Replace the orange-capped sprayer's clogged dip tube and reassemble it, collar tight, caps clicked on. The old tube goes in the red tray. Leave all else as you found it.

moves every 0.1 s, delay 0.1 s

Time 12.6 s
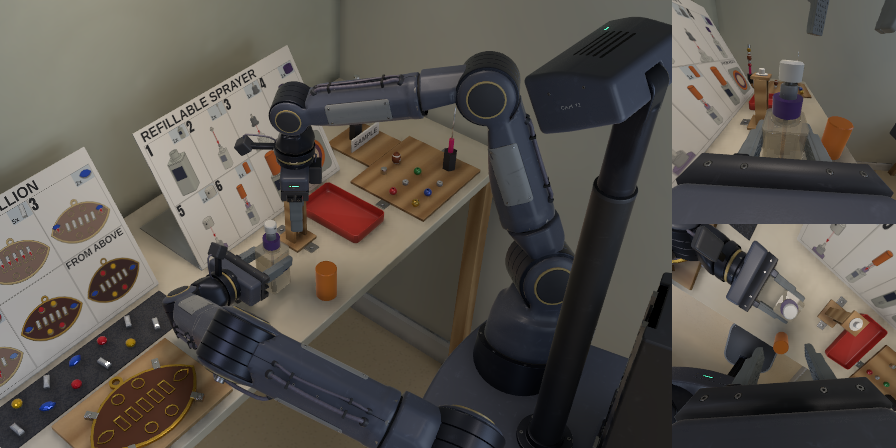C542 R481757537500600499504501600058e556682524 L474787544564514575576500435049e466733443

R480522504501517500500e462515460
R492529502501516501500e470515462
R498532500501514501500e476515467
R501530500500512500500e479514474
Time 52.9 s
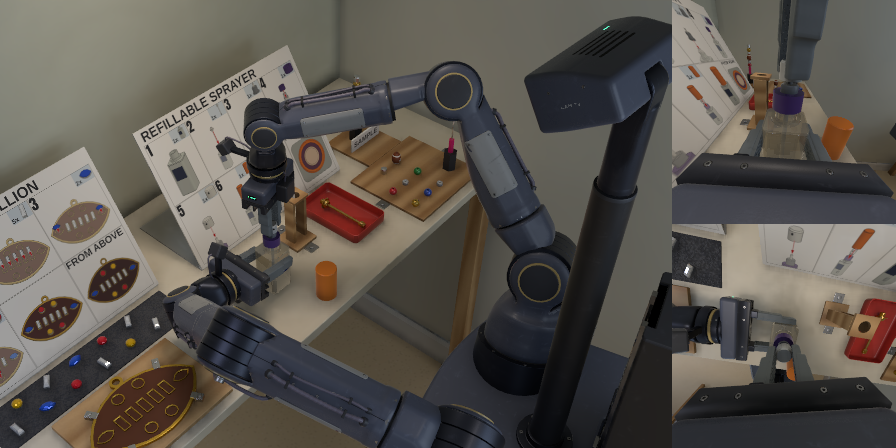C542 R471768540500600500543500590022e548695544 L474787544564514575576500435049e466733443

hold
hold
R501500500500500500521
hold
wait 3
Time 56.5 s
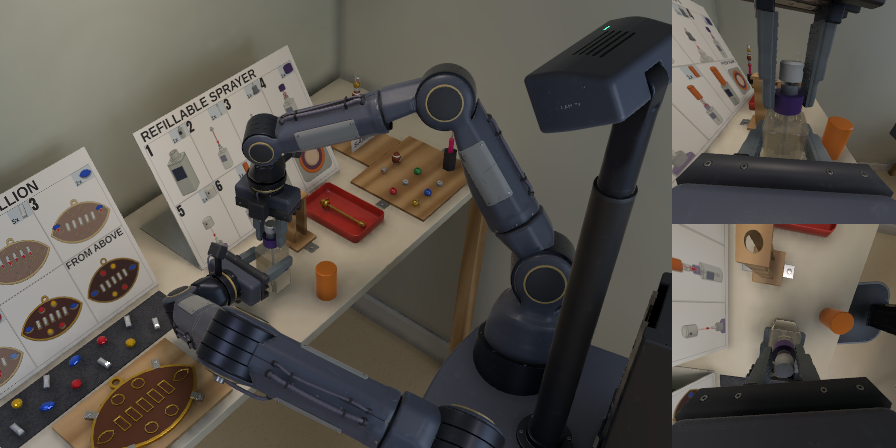C542 R470775540500600500585500447032e545692535 L474787544564514575576500435049e466733443

R501500500500557500500
R501500500500556500500
R501500500501557500500
R501500499501556500500
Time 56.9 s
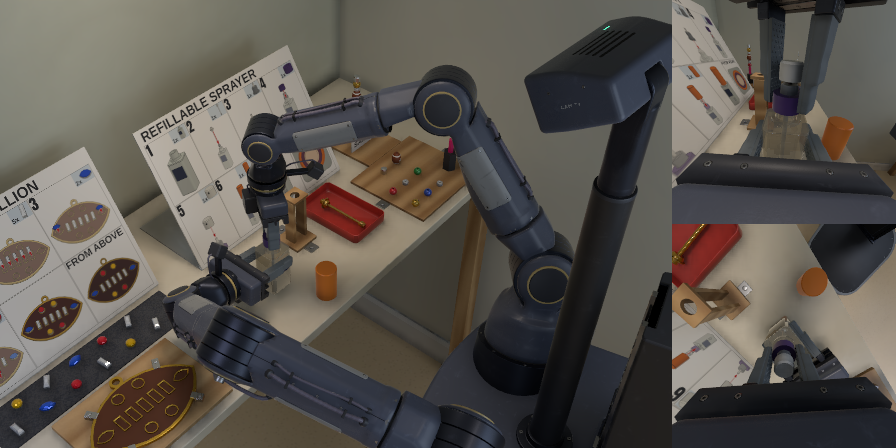C542 R470775540500600499517500401032e544690530 L474787544564514575576500435049e466733443

R501500500501555500500e494499483
R501500500500557500500
R501500500500556500500
R501500499501556500500
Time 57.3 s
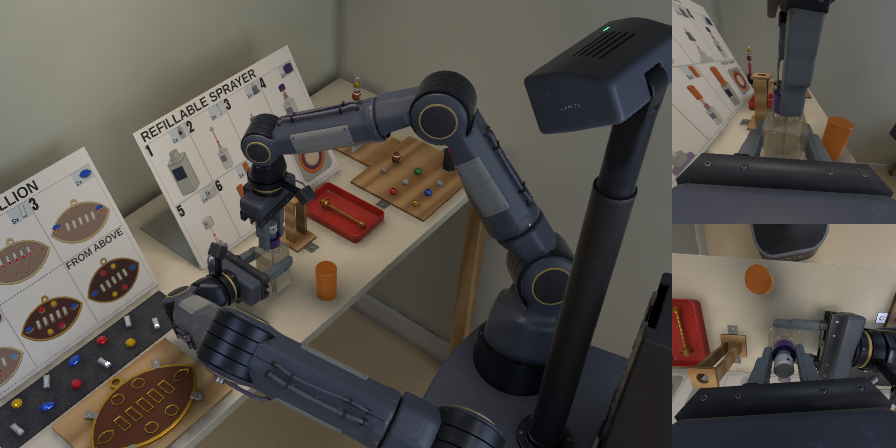C542 R470776541499600500430499428032e542689522 L474787544564514575576500435049e466733443

R501500499501556499500
R501500499500556499500
R501500500500557500500
R502500500500556500500
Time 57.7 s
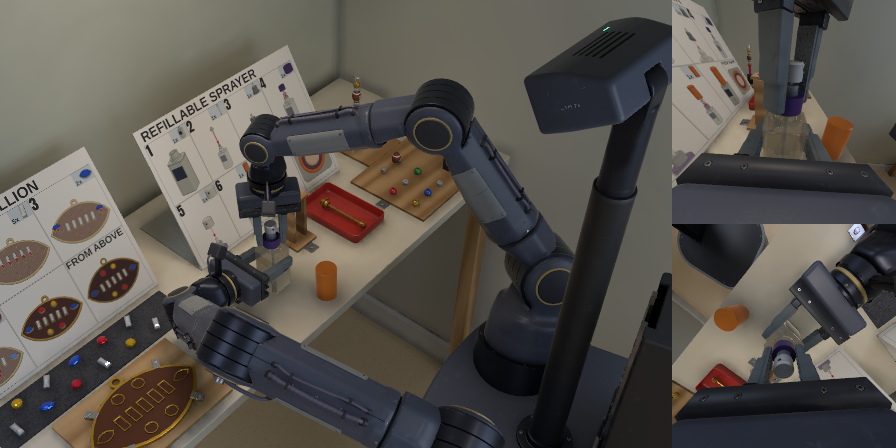C542 R470776540500600500400500504032e540689516 L474787544564514575576500435049e466733443

R501500500500555500500
R501500499500556499500
R501500499500556499500
R501500499500556500500e490506480
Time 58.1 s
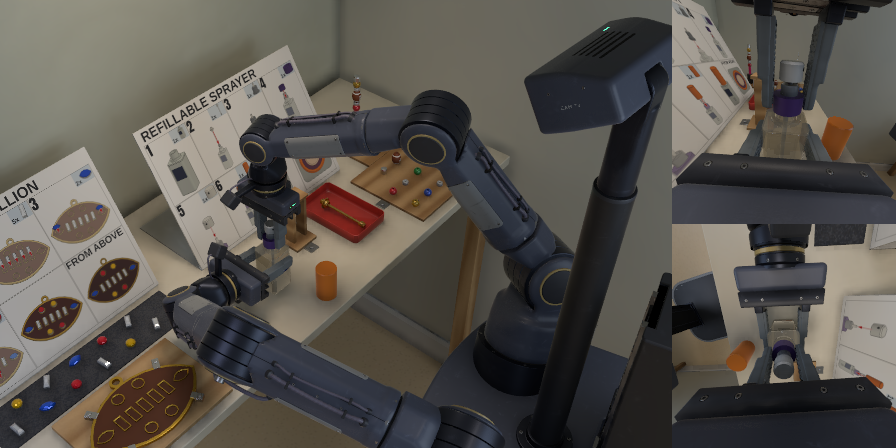C542 R470776540500600500436500577032e538690509 L474787544564514575576499435049e466733443

R501500500500556500500
R501501499500557500500
R501500500500544499500
R501500500500521500500
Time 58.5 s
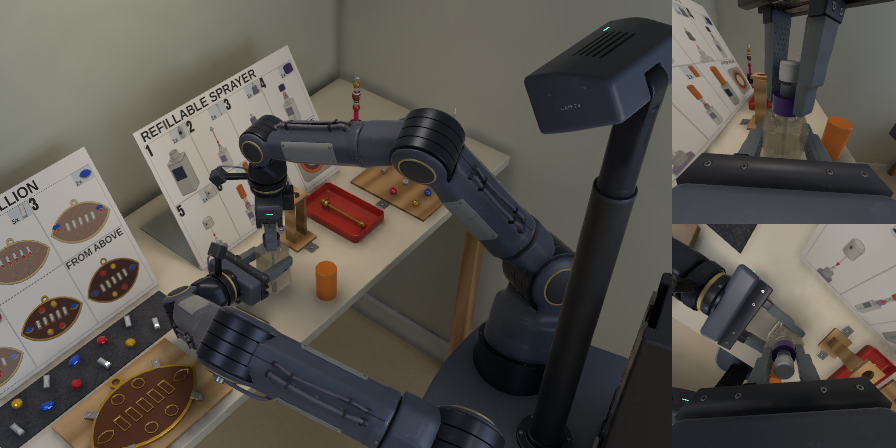C542 R470776540500600500508500600032e534692501 L474787544564514575576500435049e466733443

R501500500500505500500
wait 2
R501500500500500500510
R501500500500500500509
hold
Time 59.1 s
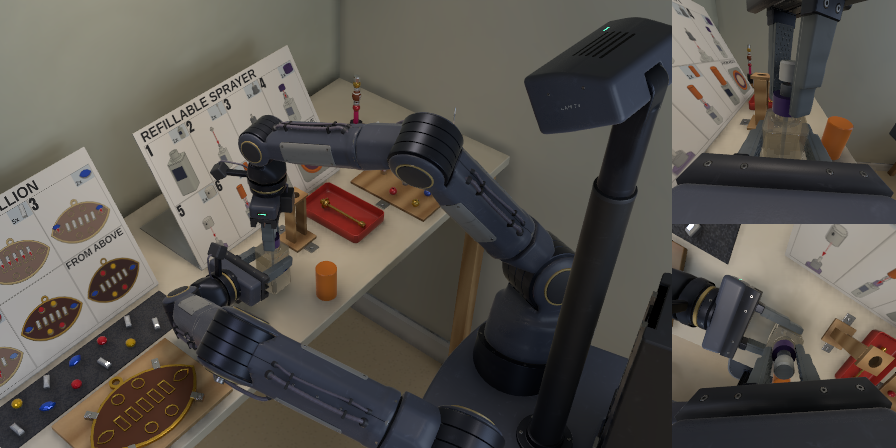C542 R470776540500600500512500599032e534692501 L473787544564514575576500435049e466733443

hold
hold
hold
R501499499500487500500
R501499499500465500500
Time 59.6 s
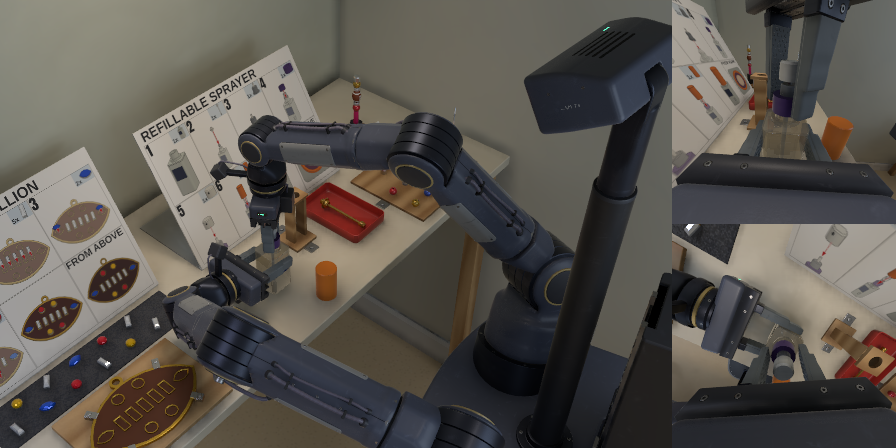C542 R470776540500600500511500599041e534692501 L474787544564514575576500435049e466733443

R501499500500449500500
R501499500500444500500
R501499500500444500500
R501499500500444500500
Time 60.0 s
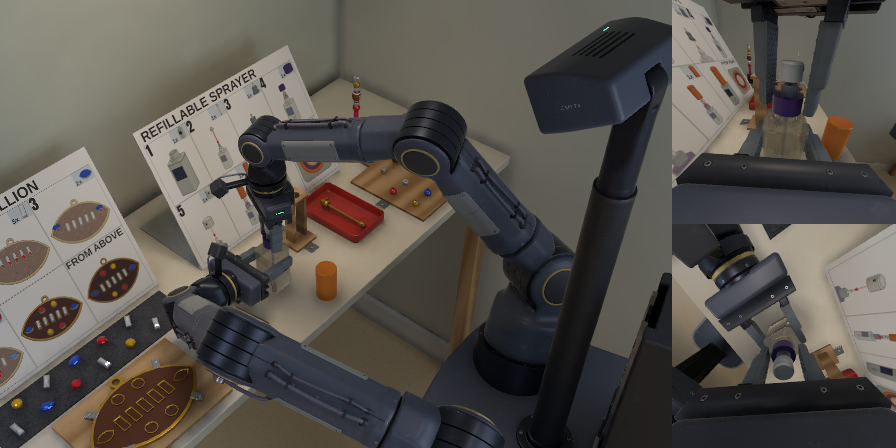C542 R470776540500600500441500581041e537690508 L474787544564514575576500435049e466733443

R501499499500444500500
R501500499500443500500
R501499500499444500500
R501499500499445500500
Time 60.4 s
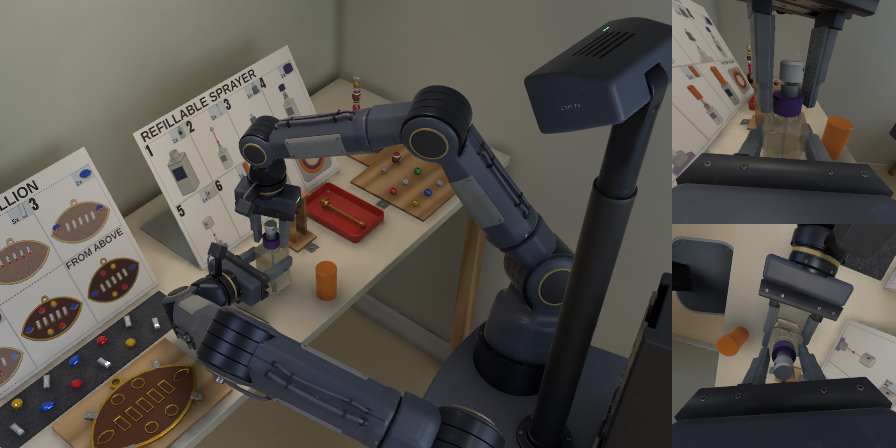C542 R470776540500600501400500510041e540689516 L474787544564514575576500435049e466733443

R501499500500444500500
R501500499500445500500
R501499499500444500500
R501499500500445500500
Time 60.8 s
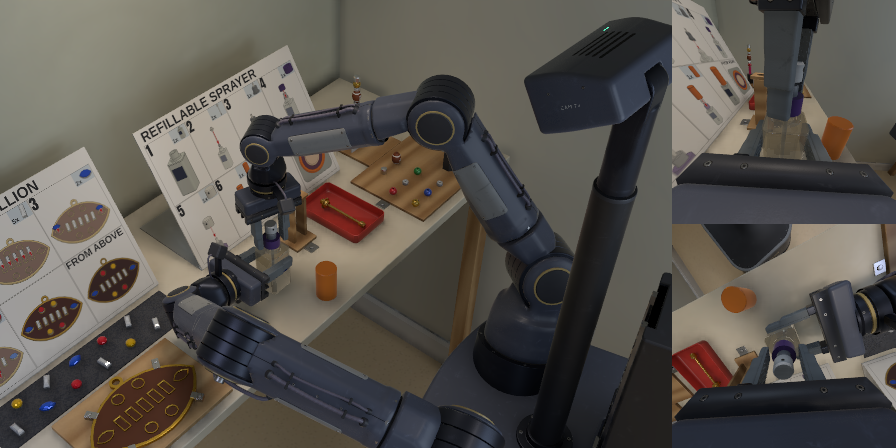C542 R470776540500600500426500433041e542689523 L473787544564514575576500435049e466733443

R501499500500443500500
R501499499500445500500
R501499499500444500500
R501500500500444500500
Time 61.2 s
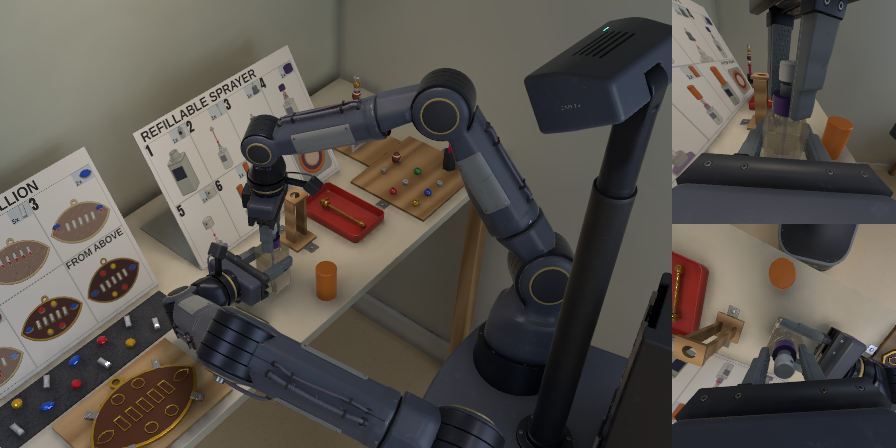C542 R470776540500600500501500400041e544690529 L474787544564514575576500435049e466733443

R501499500500444500500
R501499500500445500500e501503510
R501499500500443500500
R501500499500443500500
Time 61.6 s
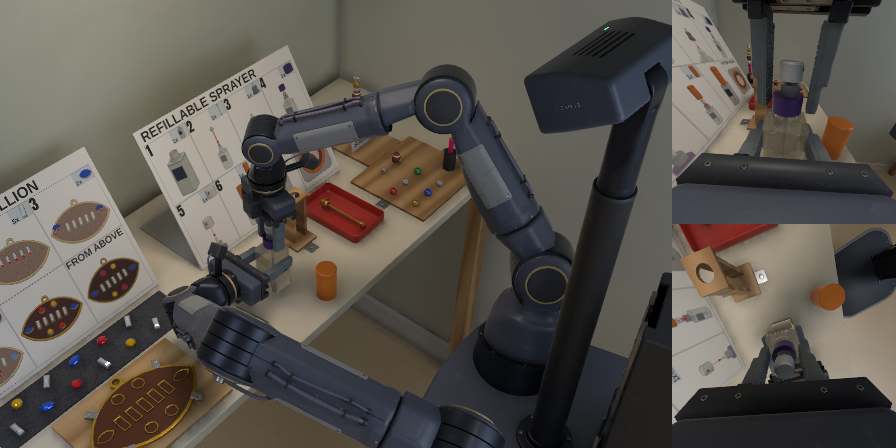C542 R470776541500600500574500433041e545692534 L474787544564514575576500435049e466733443

R501500499500444500500
R501499499500445500500
R501499499500445500500
R501499500500443500500
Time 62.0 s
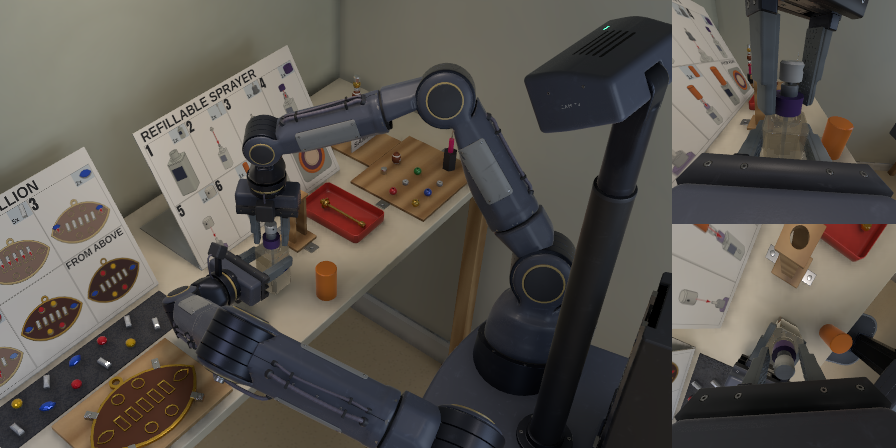C542 R470776540500600500599500510041e546694539 L474787544564514575576500435049e466733443

R501500500500443500500
R501499500500443500500
R501499499500445500500
R501500499500445500500
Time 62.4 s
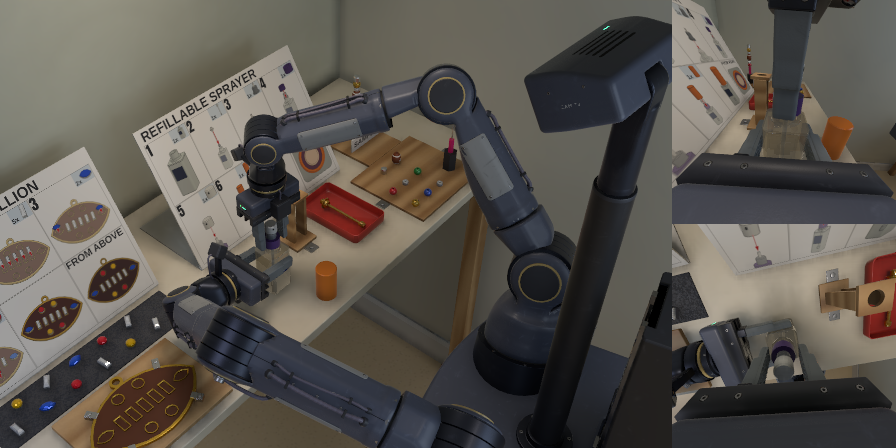C542 R470776541500600500558500582041e546697545 L474787544564514575576500435049e466733443

R501500499500457500500
R501499499500479500500
hold
hold
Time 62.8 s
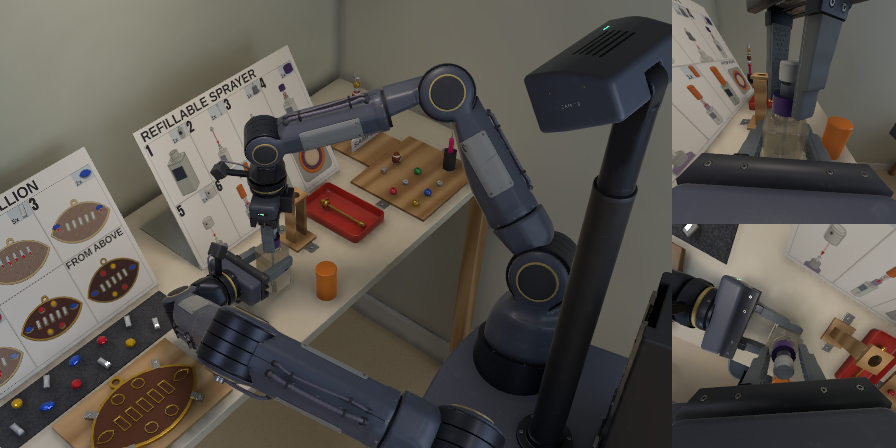C542 R471776540500600501512499599041e547698547 L474787544564514575576500435049e466733443

R500499500500500501483
hold
hold
hold
